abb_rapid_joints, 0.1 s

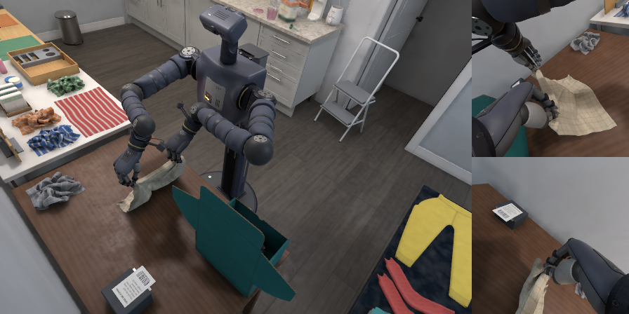R joints 78 2 -72 79 42 -84 63, 604 103 219, 0 6 -100, 99 14 0, 0, tips 14 44 124, 21 53 126, 6 51 125, -12 47 122, -28 49 110. L joints 103 41 -101 140 57 -84 103, 407 91 220, 0 -5 -100, -100 3 0, 0, tips 16 -41 124, 22 -53 126, 8 -51 125, -13 -47 122, -27 -49 109. Torso joints 705. Base. Camera 868 768 1057, -55 -44 -71, -70 71 11
T_ROB_R: MoveAbsJ [77.9,2.3,-72.1,78.6,42.2,-84.4,63.0], vmax, fine, tool0;
T_ROB_R: g_MoveTo 0.0;
T_ROB_R: Set_thumb [14.5,43.6,123.6];
T_ROB_R: Set_index [21.4,52.5,125.9];
T_ROB_R: Set_middle [5.9,51.3,125.1];
T_ROB_R: Set_ring [-12.1,47.3,121.8];
T_ROB_R: Set_little [-27.6,48.7,109.5];
T_ROB_L: MoveAbsJ [102.9,40.6,-101.0,140.2,57.0,-84.5,102.5], vmax, fine, tool0;
T_ROB_L: g_MoveTo 0.0;
T_ROB_L: Set_thumb [16.3,-41.0,124.1];
T_ROB_L: Set_index [22.0,-52.5,126.1];
T_ROB_L: Set_middle [7.8,-51.0,125.3];
T_ROB_L: Set_ring [-12.8,-47.0,121.7];
T_ROB_L: Set_little [-27.5,-48.6,108.9];
Set_torso [705.1];
Set_base [0.0,0.0,0.0];

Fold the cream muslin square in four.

T_ROB_R: MoveAbsJ [82.0,-0.9,-70.2,75.5,44.7,-87.2,61.9], vmax, fine, tool0;
T_ROB_R: Set_thumb [21.3,82.8,98.9];
T_ROB_R: Set_index [19.0,27.7,112.7];
T_ROB_R: Set_middle [5.1,39.3,118.5];
T_ROB_R: Set_ring [-12.1,47.2,121.8];
T_ROB_R: Set_little [-28.0,49.5,109.5];
T_ROB_L: MoveAbsJ [107.7,44.7,-96.5,140.6,65.3,-84.9,97.4], vmax, fine, tool0;
T_ROB_L: Set_thumb [21.6,-80.9,99.8];
T_ROB_L: Set_index [18.1,-28.0,113.5];
T_ROB_L: Set_middle [5.1,-39.1,119.2];
T_ROB_L: Set_ring [-12.7,-46.8,121.6];
T_ROB_L: Set_little [-27.1,-49.3,108.7];
